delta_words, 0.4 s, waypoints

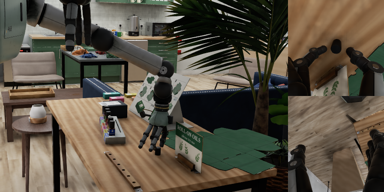R -162 68 852, 0 100 0, -5 0 100, 126, tips 0 -75 145, 23 74 147, 0 74 147, -23 74 147. L 77 524 1390, -5 100 -7, 53 8 84, 39, tips 0 31 145, 23 -102 129, 0 -26 147, -23 -99 132. Base. Camera 566, 1 22 97, 100 -3 0

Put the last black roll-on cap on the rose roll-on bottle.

R left 1 away 1 tipaway 0t500500500i500500500m500500500r500500500 L down 8 tipright 1 close 16t500492500i500500500m500510500r500496497 B500499500
